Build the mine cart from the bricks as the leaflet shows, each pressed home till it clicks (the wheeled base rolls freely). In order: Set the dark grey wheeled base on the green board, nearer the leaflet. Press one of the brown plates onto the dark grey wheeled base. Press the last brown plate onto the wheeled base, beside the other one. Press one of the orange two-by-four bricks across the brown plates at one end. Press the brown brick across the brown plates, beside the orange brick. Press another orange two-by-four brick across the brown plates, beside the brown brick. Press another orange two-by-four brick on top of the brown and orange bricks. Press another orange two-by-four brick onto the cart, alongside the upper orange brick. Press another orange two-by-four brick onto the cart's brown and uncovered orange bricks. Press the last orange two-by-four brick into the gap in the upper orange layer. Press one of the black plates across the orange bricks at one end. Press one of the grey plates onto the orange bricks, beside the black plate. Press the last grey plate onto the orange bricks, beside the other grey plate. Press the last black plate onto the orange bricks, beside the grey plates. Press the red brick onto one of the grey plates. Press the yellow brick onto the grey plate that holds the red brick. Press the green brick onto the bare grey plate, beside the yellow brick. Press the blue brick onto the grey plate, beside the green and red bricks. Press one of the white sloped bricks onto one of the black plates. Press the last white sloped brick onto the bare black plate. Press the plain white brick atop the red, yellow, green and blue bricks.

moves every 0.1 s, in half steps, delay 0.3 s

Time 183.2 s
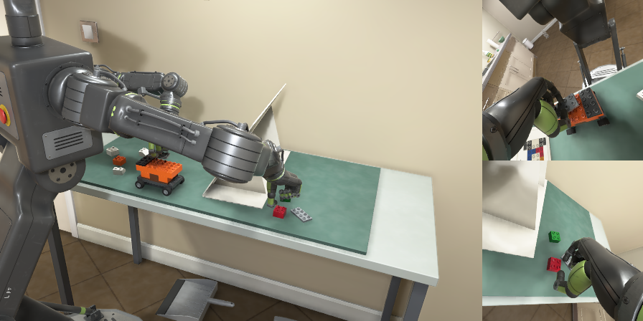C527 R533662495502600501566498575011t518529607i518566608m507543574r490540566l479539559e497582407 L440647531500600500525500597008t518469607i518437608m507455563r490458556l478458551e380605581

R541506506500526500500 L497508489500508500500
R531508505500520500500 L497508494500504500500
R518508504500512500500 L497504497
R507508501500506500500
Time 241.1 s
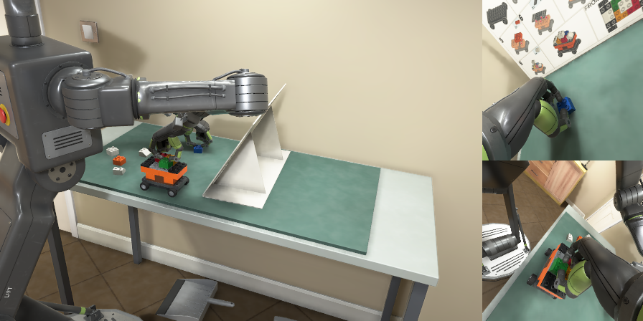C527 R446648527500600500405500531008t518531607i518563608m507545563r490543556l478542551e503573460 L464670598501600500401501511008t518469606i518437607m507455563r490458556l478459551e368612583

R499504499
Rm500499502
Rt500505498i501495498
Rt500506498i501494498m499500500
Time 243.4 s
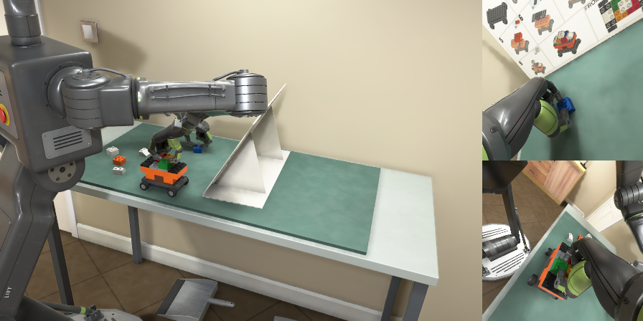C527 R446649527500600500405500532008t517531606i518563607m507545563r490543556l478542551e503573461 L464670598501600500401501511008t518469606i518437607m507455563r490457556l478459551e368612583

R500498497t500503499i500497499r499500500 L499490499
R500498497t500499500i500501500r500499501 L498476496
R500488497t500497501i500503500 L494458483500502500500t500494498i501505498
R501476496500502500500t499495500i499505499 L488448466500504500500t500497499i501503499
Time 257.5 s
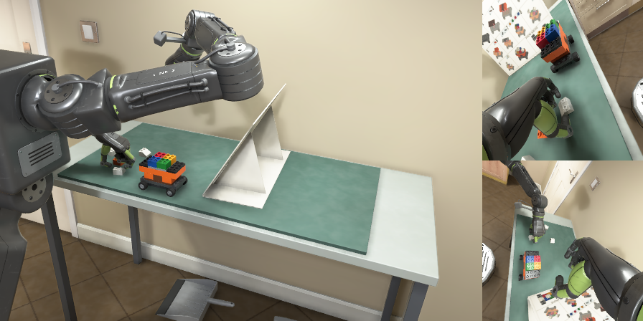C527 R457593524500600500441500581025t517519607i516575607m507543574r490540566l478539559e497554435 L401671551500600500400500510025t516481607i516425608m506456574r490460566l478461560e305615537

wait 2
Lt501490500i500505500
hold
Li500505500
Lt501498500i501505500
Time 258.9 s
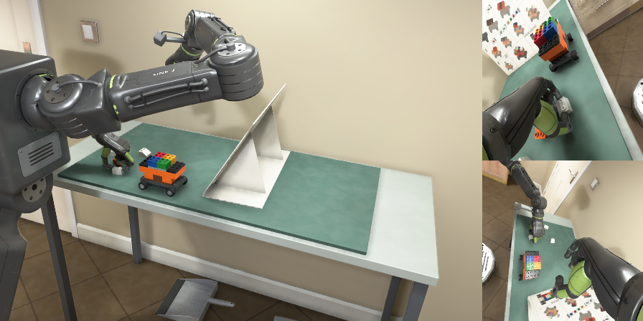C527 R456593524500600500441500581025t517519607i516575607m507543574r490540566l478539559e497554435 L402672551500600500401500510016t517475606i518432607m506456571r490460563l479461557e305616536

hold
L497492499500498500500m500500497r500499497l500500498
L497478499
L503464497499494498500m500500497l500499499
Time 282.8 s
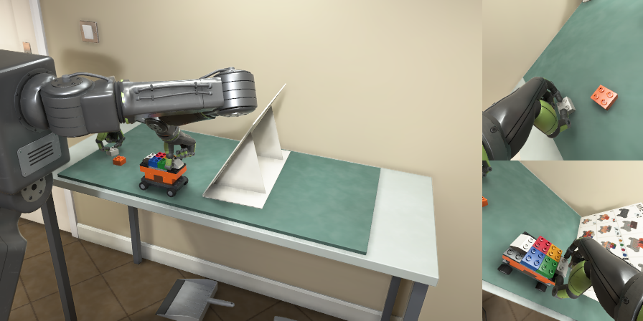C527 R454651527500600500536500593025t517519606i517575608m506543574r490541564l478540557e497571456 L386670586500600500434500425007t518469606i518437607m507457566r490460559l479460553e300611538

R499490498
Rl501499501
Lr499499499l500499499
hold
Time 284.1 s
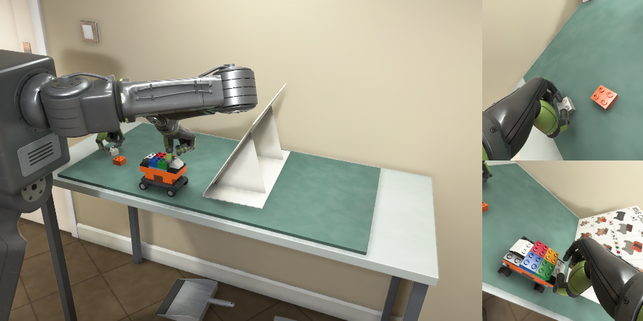C527 R454647528500600500536500593016t517524606i517566608m506543574r490540566l479539560e497569455 L386670586500600500434500425008t518469606i518437607m507455563r490458556l478458551e300611538

R499502498t500504500i500495500
R499504498t500504500i500495500
R498508496t500504500i501495500e497496508
R498514494t500504500i501495500e497504508
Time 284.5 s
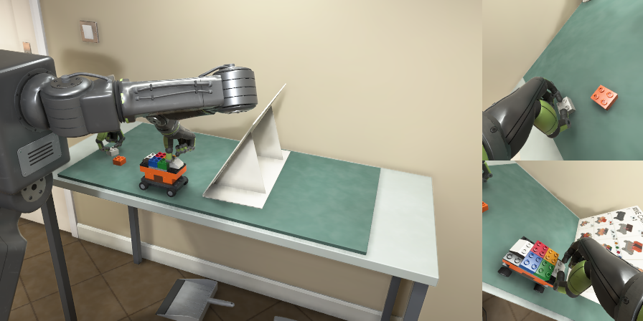C527 R454647528500600500536500593008t517528606i518561608m506543574r490540566l479539560e497569455 L386670586500600500434500425008t518469606i518437607m507455563r490458556l478458551e300611538

R498520494t500503500i500496501e497512508
R499526494496500500500t500503501i500496501
R501528491t500503501
R502532488t501503501
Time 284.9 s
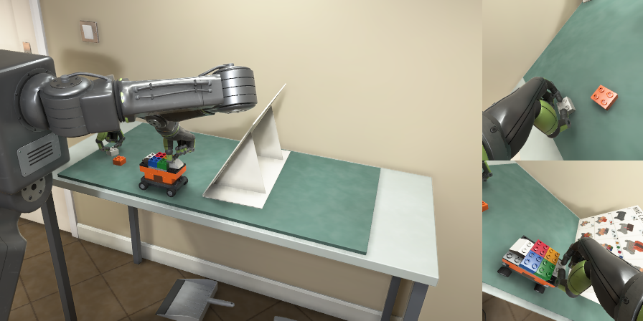C527 R454648528500600501536499593000t517533606i519554607m506543574r490540566l479539560e497569455 L386670586500600500434500425008t518469606i518437607m507455563r490458556l478458551e300611538

Rt501503501
hold
R500520489496502500500t500502502
R501510491t500498502i499504503
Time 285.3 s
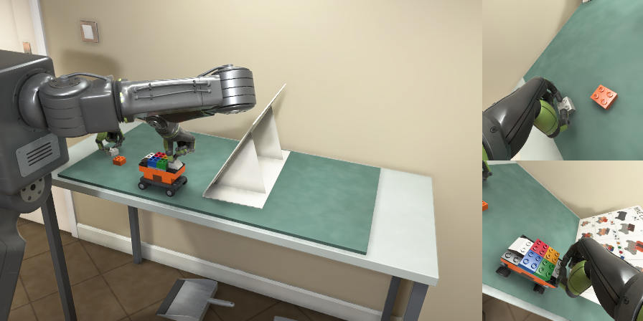C527 R454649529500600501536499593000t517537604i520550604m506543574r490540566l479539560e496570456 L386670586500600500434500425008t518469606i518437607m507455563r490458556l478458551e300611538

R499506494497500499500t501501500i500500502m500500499r500500499l500500499
R498504496t501504498i500497500m500500497r500500497l500500497
R498502496500500500500t502506497i501495499l501500497
Rt501506497m500500497r500500497
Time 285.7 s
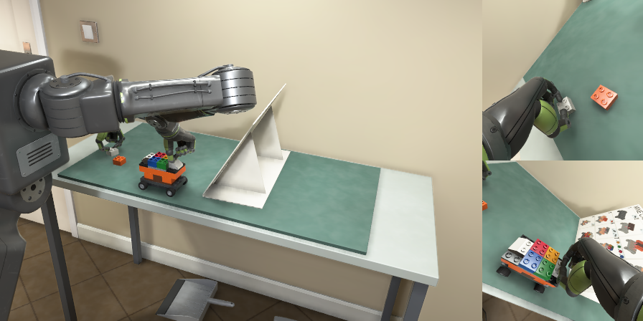C527 R454649528500600500537500593000t517539605i520551605m506543574r490540566l479539560e496570456 L386670586500600500434500425008t518469606i518437607m507455563r490458556l478458551e300611538

Rt501506497i501495498m500500497r500500497l501501498
Rm500500497r500500497l500500498
Rm500500497r500500497l500500498
R498500496l500500498 L499498498
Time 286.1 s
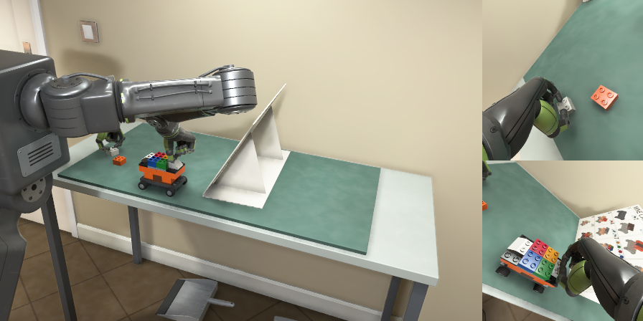C527 R454649528500600501536499593000t518539605i520550606m506543571r490540563l479539557e496570456 L386670586500600500434500425008t518469606i518437607m507455563r490458556l478458551e300611538

R499492498t501502499i500499499m500500501r499500500l500501500 L498486496
R502478504t500495502i498508501m500500504r500500502l500500502 L502470495
R510466522t500490502i498515502m500500506r500501505l500499505 L517454484502496499500t500492496r500499500
R520462541t500490502i498514502m500500505r500501504e492472517 L531444467502492499500
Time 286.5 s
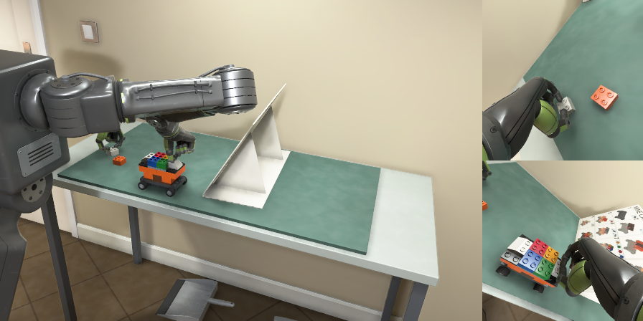C527 R454649528500600501536500593000t518539605i520550606m506543567r491540560l479540554e497570456 L386670586500600500434499425008t518469606i518437607m507455563r490458556l478458551e300611538

R531464563t500492502m500500502r500501503l500500503 L550442450500490500500
R540466577t500497500i499503500m500500501r500500502 L563444440500488500500e551494513
R540470577499500498500l500500501 L571448432500486500500e564496512
R535474570 L572448430500486500500e574498510
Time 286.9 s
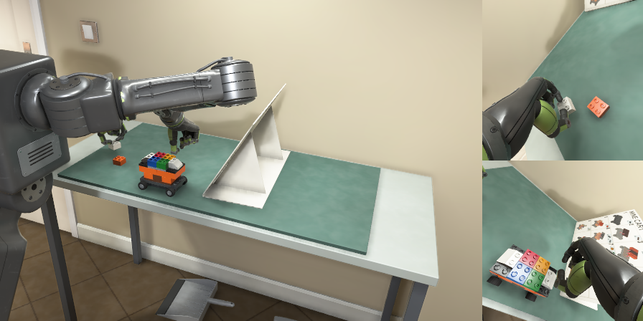C527 R458641537500600500536500593009t518529607i518565608m506543573r490541565l479539559e495564458 L393659579500600500438500422007t517469606i518437607m507455563r490457556l478458550e303609540

R526480556 L571450428500486500500e580498505
R520488541 L569450429500486500500e588494501
R512494528 L571454428500486500500e593492494
R506504513 L572462425498486501500e597492488
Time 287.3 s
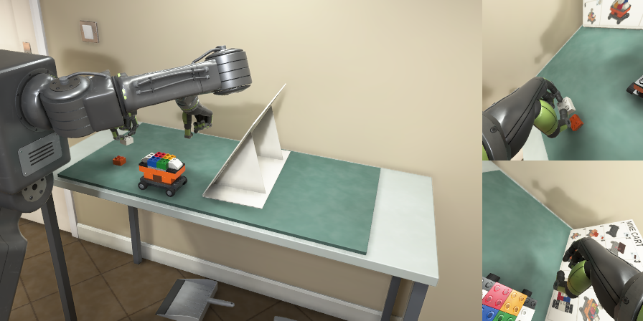C527 R466636553500600500536500593011t518528607i518565608m506543574r490540566l478539560e492561465 L409648565500600500446500416007t517469606i518437607m507455563r490457556l478458550e318608542

R500502504 L574472424498486501500e600492479
L574484424500488500500e600496470
R497496499 L571490428500490500500e592482471
L563498434500490500500e582464478
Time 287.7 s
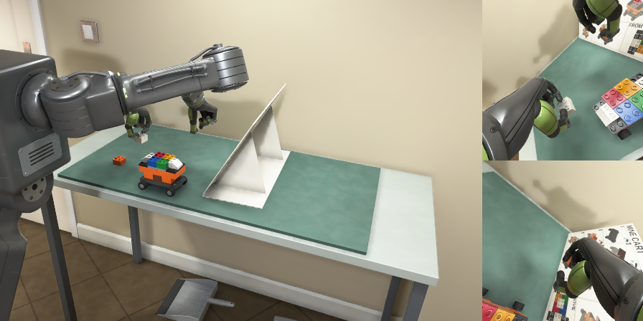C527 R468636557500600500536500593011t518528607i518565608m506543574r490540566l478539560e491561468 L423640550500600500455500411007t517469606i518437607m507455563r490457556l478458550e334607541

L553500447502492499500e566460480
L539506459500494500500e550470480
L521510473499496498500e529482487
L508512488e514488496
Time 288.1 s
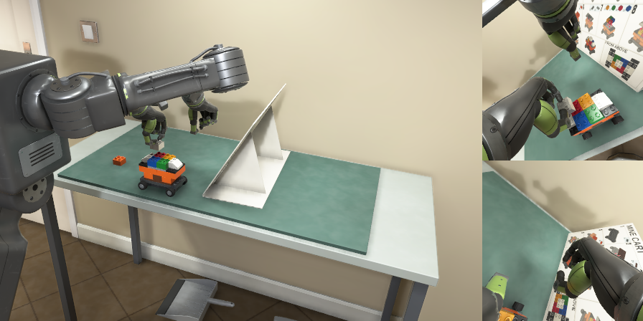C527 R468636557500600500536500593011t518528607i518565608m506543574r490540566l478539560e491561468 L440639534499600501463500407007t517469606i518437607m507455563r490457556l478458550e357600534

L500508496e506498498
L499500498e504500498
hold
hold
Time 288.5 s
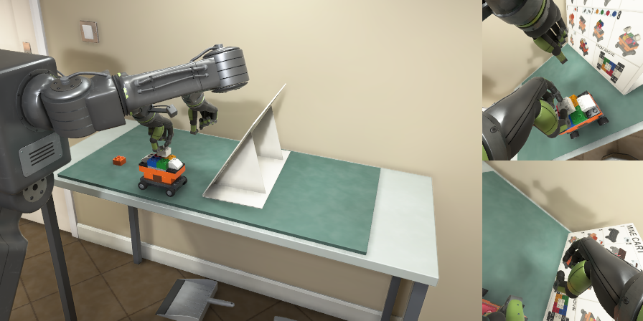C527 R468636557500600500536500593011t518528607i518565608m506543574r490540566l478539560e491561468 L443642531500600500465500406007t517469606i518437607m507455563r490457556l478458550e361597532

hold
hold
hold
L496496500
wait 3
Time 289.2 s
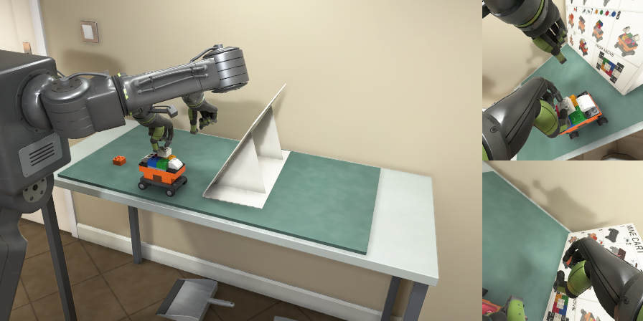C527 R468636557500600500536500593011t518528607i518565608m506543574r490540566l478539560e491562468 L444642531500600500464500407007t517469606i518437607m507455563r490457556l478458550e361597532

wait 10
L493500499500502500500
L488502498
L487504499500504500500
L489504500
L492504501
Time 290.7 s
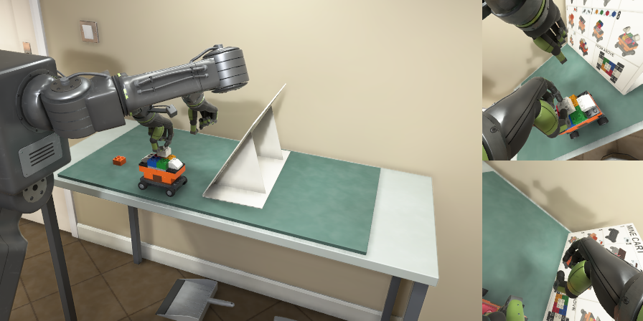C527 R468636557500600500536500593011t518528607i518565608m506543574r490540566l478539560e491562468 L443642531500600500464500407007t517469606i518437607m507455563r490457556l478458550e361598533

L495504498
L497504497
L499504498
L497504499
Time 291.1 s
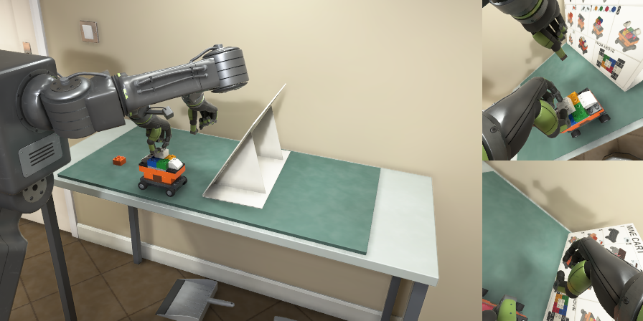C527 R468636557500600500536500593011t518528607i518565608m506543574r490540566l478539560e491562468 L441643531500600500462500407007t517469606i518437607m507455563r490457556l478458550e359598534

hold
hold
L497502499
hold
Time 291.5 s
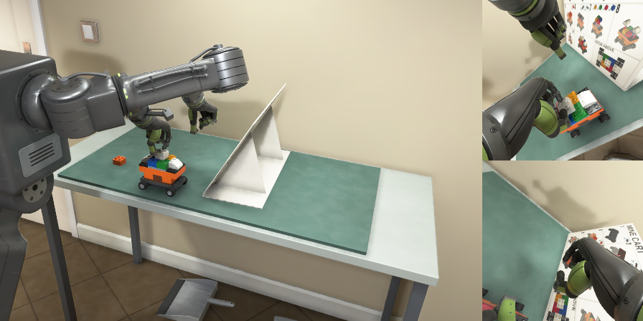C527 R468636557500600500536500593011t518528607i518565608m506543574r490540566l478539560e491562468 L442644531500600500462500407007t517469606i518437607m507455563r490457556l478458550e359599533

hold
hold
L495508498
L495516498
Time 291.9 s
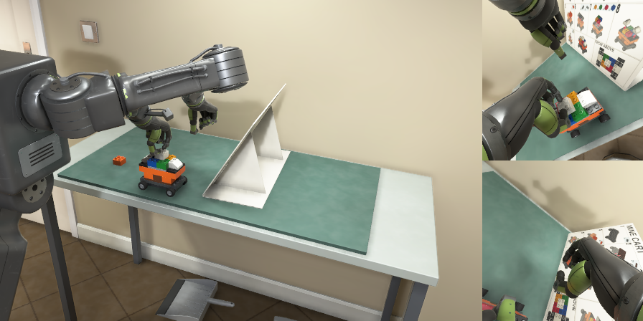C527 R468636557500600500536500593011t518528607i518565608m506543574r490540566l478539560e491562468 L441644531500600500462500407007t517469606i518437607m507455563r490457556l478458550e359599533

L495522498
R497498499 L493526499497500503500t501493498i501508498
L493528499
L493532499
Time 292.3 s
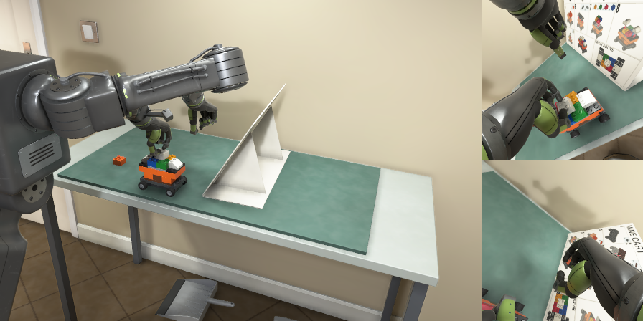C527 R468636557500600500536500593011t518528607i518565608m506543574r490540566l478539560e491562468 L441645531501600501462501407007t517468605i518436607m507455563r490457556l478458550e358600533

hold
hold
L493520499
L494510501499500503500
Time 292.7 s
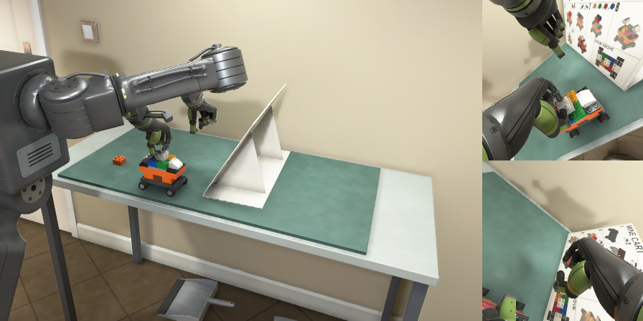C527 R468636557500600500536500593011t518528607i518565608m506543574r490540566l478539560e491562468 L442645531501600501462501408008t517468605i518436606m507455563r490457556l478458550e359600533

L496504500
L496500500
L496500500
L497500497
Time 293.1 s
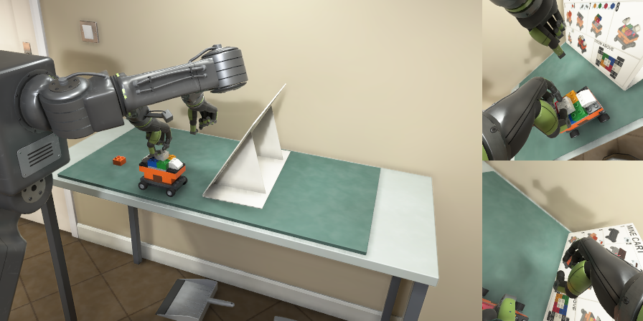C527 R468636557500600500536500593011t518528607i518565608m506543574r490540566l478539560e491562468 L442645531501600500462501408008t517469605i518437606m507455563r490457556l478458550e358600533

hold
hold
hold
Lt501496498i501504498
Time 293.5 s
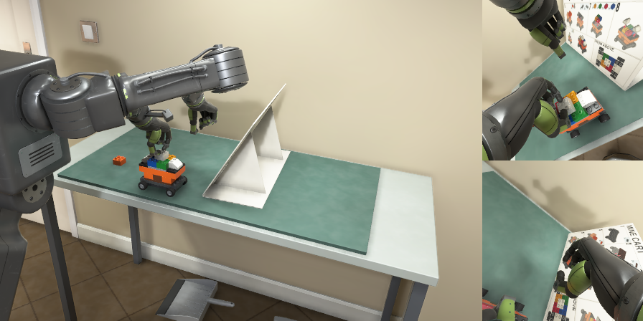C527 R468636557500600500536500593011t518528607i518565608m506543574r490540566l478539560e491562468 L442645531500600500462500408008t517469606i518437608m507455563r490457556l478458550e359600533

L495498498t500501500i500501500
L493486499t500502500i500498500
L490472502t499505500i499496500e496478511
L473456507t499510500i499489500m500501503r500501502l500501501e482458525
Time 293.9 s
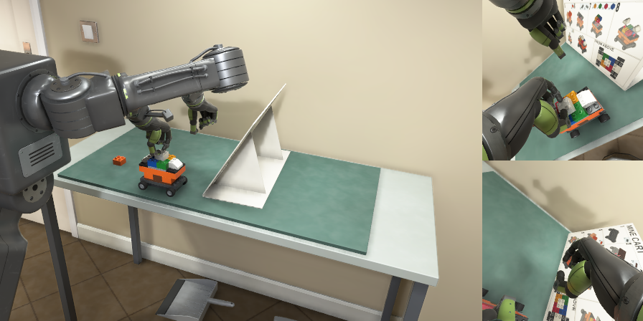C527 R468636557500600500536500593011t518528607i518565608m506543574r490540566l478539560e491562468 L441645531500600500462500408008t517469606i518437607m507455563r490457556l478458550e358600533

L453448516t497516505i497482505m500501506r501503503l501502505e466448537
L438446522m500500507r500502506l500502504e450444541
L430448524t499509504m500500506r500501504l501502506e440452539
L437458521i500498501m500500506r500500503e445470528
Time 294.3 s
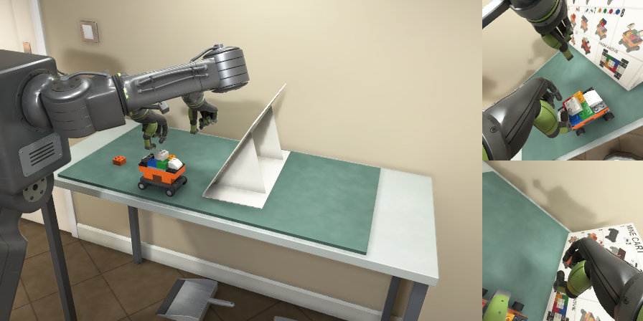C527 R468636557500600500536500593011t518528607i518565608m506543574r490540566l478539560e491561468 L437638532500600500462500408018t517476607i517430608m507456564r490458557l478459551e357595536

L448470516r500500502l501500504e454484520
L465484511r500500502l500500502
L481496506r500500502l500500502
L492500501r500500502
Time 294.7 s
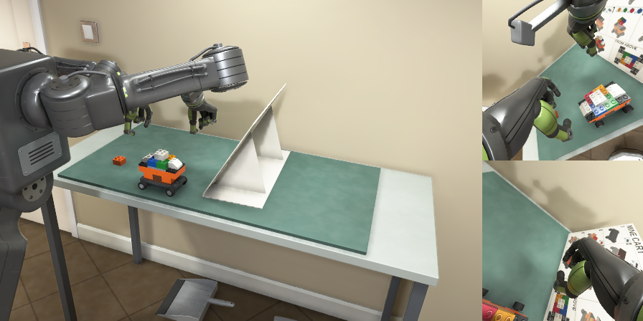C527 R468636557500600500536500593011t518528607i518565608m506543574r490540566l478539560e491561468 L423628538500600500462500408036t515488611i515418613m507457573r490460562l479461558e342584545

L496500500r500500502
Lr500500502
hold
hold
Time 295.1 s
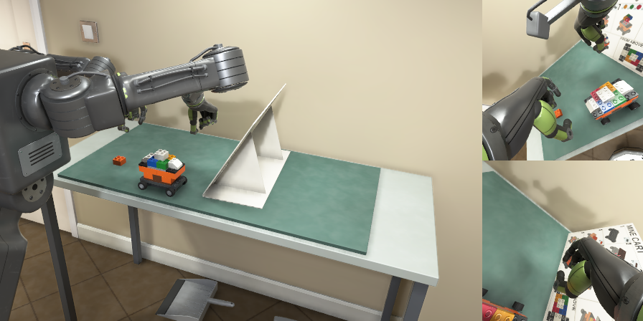C527 R468636557500600500536500593011t518528607i518565608m506543574r490540566l478539560e491561468 L420628539500600500462500408036t515488612i515418613m507456574r490460564l478461560e340584546

hold
hold
hold
hold
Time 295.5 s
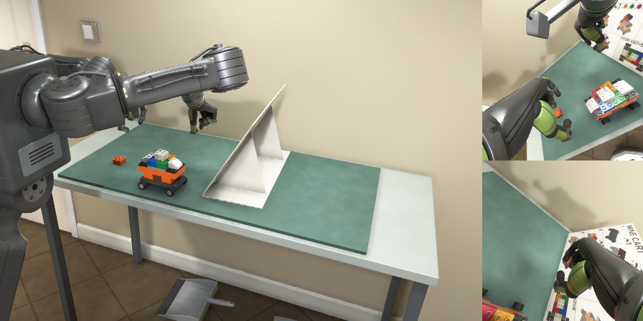C527 R468636557500600500536500593011t518528607i518565608m506543574r490540566l478539560e491561468 L420628539500600500462500407036t515488612i515418613m507456574r490460566l478461560e340585546

hold
hold
hold
hold
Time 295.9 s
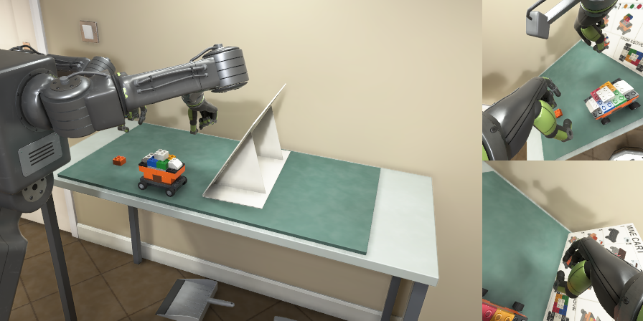C527 R468636557500600500536500593011t518528607i518565608m506543574r490540566l478539560e491561468 L420628539500600500462500407036t515488612i515418613m507456574r490460566l478461560e340585546

done
